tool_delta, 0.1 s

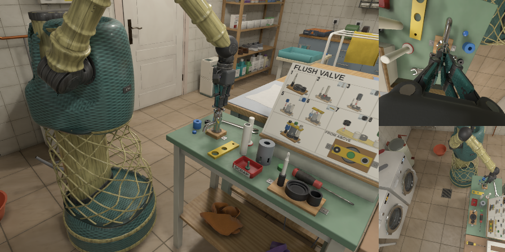R 150 429 997, 0 100 0, -66 0 75, 8. Camera 587, 2 48 88, 100 -3 0

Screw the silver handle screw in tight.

R499500499500500500515
